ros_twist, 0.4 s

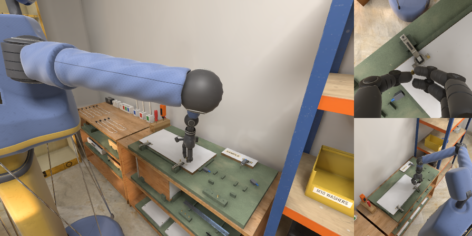R 668 -319 98, -2 8 -100, 48 88 7, 1, tips 0 -13 158, 15 11 160, -15 9 159. Base. Camera 134 -1008 751, 51 76 -40, 83 -56 -1

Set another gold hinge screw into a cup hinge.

twist: {linear: {x: 0.010, y: 0.030, z: -0.058}, angular: {x: 0.00, y: 0.01, z: 0.03}}
gripper: {position: 0.000}
thumb: {thumb_x: 0.000, thumb_y: 0.000, thumb_z: 0.000}
index: {index_x: 0.000, index_y: 0.000, index_z: 0.000}
middle: {middle_x: 0.000, middle_y: 0.000, middle_z: 0.000}
cmd_vel: {linear: {x: 0.000, y: 0.000}, angular: {z: 0.000}}
